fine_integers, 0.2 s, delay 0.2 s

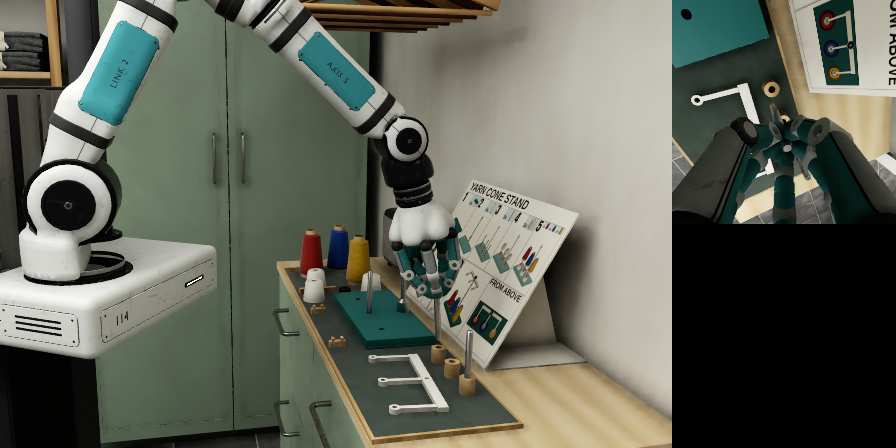R 521 291 145, 23 14 -96, 76 -64 9, 3, tips 0 -10 146, 10 -4 146, 6 8 147, -5 8 147, -9 -2 147. Base. Camera 691 -740 463, -31 93 -20, 95 32 1
52080,29081,14495,-27867,-13130,-4272,325,0,-1014,14637,1002,-353,14633,588,768,14690,-487,764,14673,-910,-231,14677,0,0,0

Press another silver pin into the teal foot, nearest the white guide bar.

44282,35427,13642,-26592,-15425,-3531,2980,0,1699,12631,-2318,747,11613,-1640,-2335,11280,1514,-2145,11563,2696,770,11370,-14,14,-1
